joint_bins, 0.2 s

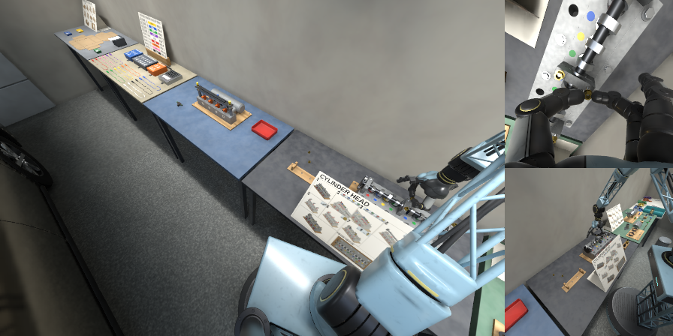R joints 27 39 -6 107 7 35 -44, 609 -337 170, 0 0 -100, 99 12 0, 9, tips 0 -19 158, 30 95 176, 0 14 160, -30 97 176. Torso joints 637. Base. Camera 7 228 938, 54 20 -82, 35 -94 0

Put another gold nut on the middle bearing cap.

124 129 123 129 135 127 146 0 128 128 128 128 128 128 128 128 128 128 128 128 128 128 128 128
